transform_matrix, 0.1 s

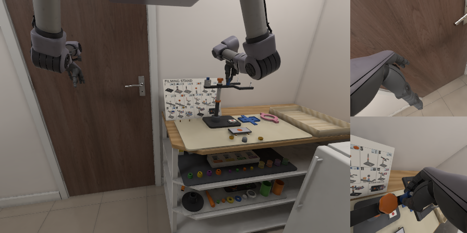R 456 -475 296, 0 1 -100, 71 -70 0, 12, tips 15 31 124, 21 58 125, 5 59 124, -12 42 56, -28 40 51. L 594 424 272, 0 0 -100, -100 0 0, 96, tips 15 12 123, 26 -105 124, 5 -106 125, -16 -106 122, -40 -102 103. Base. Camera -480 37 471, 91 -17 -38, -19 -98 1
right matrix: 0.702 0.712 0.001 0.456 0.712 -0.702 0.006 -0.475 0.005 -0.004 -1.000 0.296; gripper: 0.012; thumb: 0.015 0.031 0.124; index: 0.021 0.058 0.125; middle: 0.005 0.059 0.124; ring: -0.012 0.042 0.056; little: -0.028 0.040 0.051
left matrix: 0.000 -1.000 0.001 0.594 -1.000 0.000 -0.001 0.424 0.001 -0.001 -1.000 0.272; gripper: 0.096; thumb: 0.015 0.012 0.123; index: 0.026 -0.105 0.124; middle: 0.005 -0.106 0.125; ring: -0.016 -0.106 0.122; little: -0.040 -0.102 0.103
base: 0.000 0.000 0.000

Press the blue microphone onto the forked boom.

right matrix: 0.704 0.710 -0.011 0.450 0.710 -0.704 0.012 -0.473 0.001 -0.016 -1.000 0.279; gripper: 0.000; thumb: 0.021 0.072 0.102; index: 0.019 0.036 0.115; middle: 0.005 0.039 0.114; ring: -0.012 0.043 0.055; little: -0.028 0.040 0.050
left matrix: 0.000 -1.000 0.000 0.592 -1.000 0.000 0.000 0.425 0.000 0.000 -1.000 0.272
